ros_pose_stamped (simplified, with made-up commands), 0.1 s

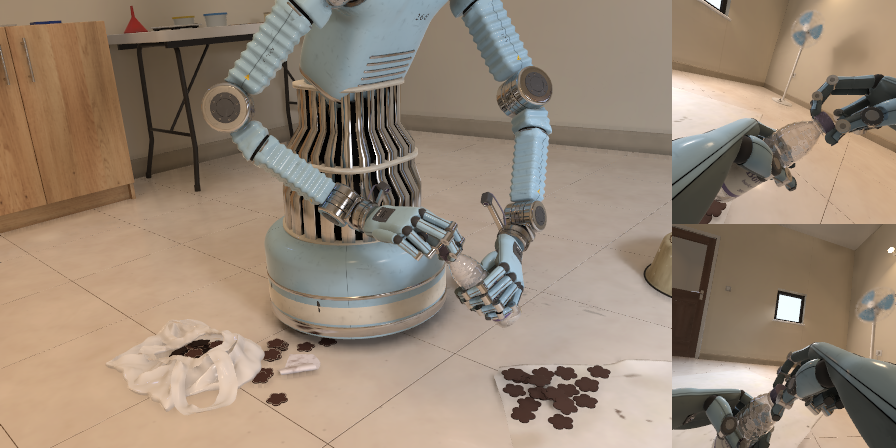R 444 -201 321, 52 42 -74, 85 -31 42, 25, tips 15 63 127, 27 104 127, 7 103 127, -9 64 58, -22 63 51. L 460 -169 227, -58 -62 -52, -74 67 3, 7, tips 16 -71 129, 26 -99 127, 7 -89 128, -11 -98 122, -28 -126 107. Camera 1053 -1039 739, -69 64 -32, 70 71 -7
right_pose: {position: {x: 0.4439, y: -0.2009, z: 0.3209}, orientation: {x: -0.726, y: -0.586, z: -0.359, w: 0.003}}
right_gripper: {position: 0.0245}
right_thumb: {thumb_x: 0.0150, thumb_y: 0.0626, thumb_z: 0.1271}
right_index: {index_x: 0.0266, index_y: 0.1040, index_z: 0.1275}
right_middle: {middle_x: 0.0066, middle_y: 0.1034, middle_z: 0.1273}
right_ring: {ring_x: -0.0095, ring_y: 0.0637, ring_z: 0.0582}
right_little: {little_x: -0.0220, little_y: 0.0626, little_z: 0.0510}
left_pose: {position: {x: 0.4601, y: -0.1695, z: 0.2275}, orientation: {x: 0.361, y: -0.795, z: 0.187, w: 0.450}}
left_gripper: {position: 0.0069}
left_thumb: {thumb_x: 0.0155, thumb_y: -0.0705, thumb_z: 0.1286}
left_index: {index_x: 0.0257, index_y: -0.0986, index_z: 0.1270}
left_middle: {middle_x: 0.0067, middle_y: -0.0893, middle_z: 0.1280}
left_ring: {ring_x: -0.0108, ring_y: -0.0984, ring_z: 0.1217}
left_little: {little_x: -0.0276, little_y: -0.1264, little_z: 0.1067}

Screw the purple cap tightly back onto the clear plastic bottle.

right_pose: {position: {x: 0.4435, y: -0.2009, z: 0.3205}, orientation: {x: -0.728, y: -0.586, z: -0.356, w: 0.005}}
right_gripper: {position: 0.0091}
right_thumb: {thumb_x: 0.0176, thumb_y: 0.0756, thumb_z: 0.1257}
right_index: {index_x: 0.0241, index_y: 0.0927, index_z: 0.1245}
right_middle: {middle_x: 0.0060, middle_y: 0.0926, middle_z: 0.1235}
right_ring: {ring_x: -0.0105, ring_y: 0.0654, ring_z: 0.0574}
right_little: {little_x: -0.0214, little_y: 0.0625, little_z: 0.0507}
left_pose: {position: {x: 0.4607, y: -0.1694, z: 0.2276}, orientation: {x: 0.362, y: -0.795, z: 0.189, w: 0.449}}
left_gripper: {position: 0.0000}
left_thumb: {thumb_x: 0.0176, thumb_y: -0.0828, thumb_z: 0.1254}
left_index: {index_x: 0.0238, index_y: -0.0893, index_z: 0.1253}
left_middle: {middle_x: 0.0063, middle_y: -0.0859, middle_z: 0.1272}
left_ring: {ring_x: -0.0109, ring_y: -0.0992, ring_z: 0.1218}
left_little: {little_x: -0.0277, little_y: -0.1262, little_z: 0.1067}
